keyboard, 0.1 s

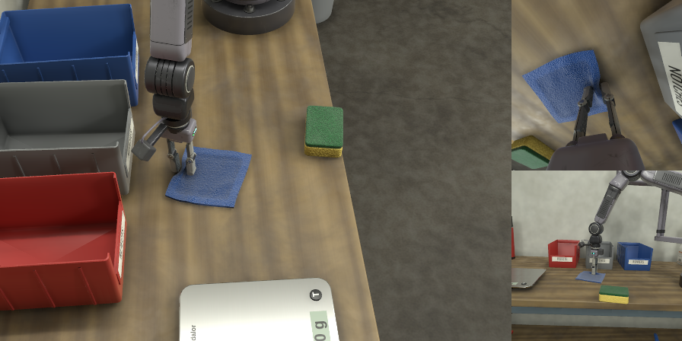R -121 808 672, 0 100 0, -97 0 26, 14. Camera 827, 0 78 63, 100 0 0

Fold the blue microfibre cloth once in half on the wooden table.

> d1 r1 x7
